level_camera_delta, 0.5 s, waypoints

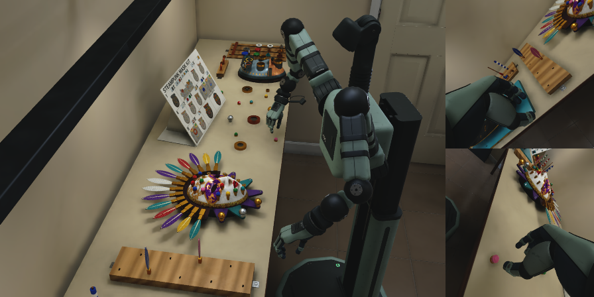R 213 1184 1760, 0 100 1, -65 1 -76, 19, tips 13 17 104, 13 61 105, 6 36 62, -8 34 55. L 172 1009 902, 0 100 -1, 100 0 -8, 27, tips 13 -20 104, 18 -58 105, 3 -59 105, -10 -59 102. Base. Camera 1249, -1 59 81, 100 1 0

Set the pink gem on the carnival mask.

R511517506500499499499t500500499i500499500m500500500r500500500 L500500500500500500499t500500500i500500500m500500500r500500501 B500500500
